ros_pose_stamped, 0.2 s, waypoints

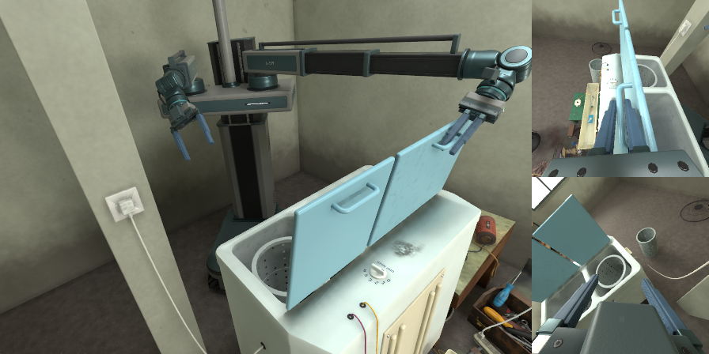R 606 51 1063, 59 45 -67, 11 -86 -49, 80. L 657 702 1062, 42 -62 -67, -70 -69 20, 13. Camera 1334 378 1368, -86 -16 -48, -13 99 -10
right_pose: {position: {x: 0.6064, y: 0.0509, z: 1.0628}, orientation: {x: -0.912, y: 0.029, z: -0.317, w: 0.258}}
right_gripper: {position: 0.0800}
left_pose: {position: {x: 0.6572, y: 0.7016, z: 1.0615}, orientation: {x: 0.857, y: -0.314, z: 0.331, w: 0.240}}
left_gripper: {position: 0.0133}

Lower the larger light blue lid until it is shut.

right_pose: {position: {x: 0.6064, y: 0.0511, z: 1.0630}, orientation: {x: -0.912, y: 0.029, z: -0.316, w: 0.258}}
left_pose: {position: {x: 0.6446, y: 0.6853, z: 1.0650}, orientation: {x: 0.852, y: -0.316, z: 0.347, w: 0.234}}
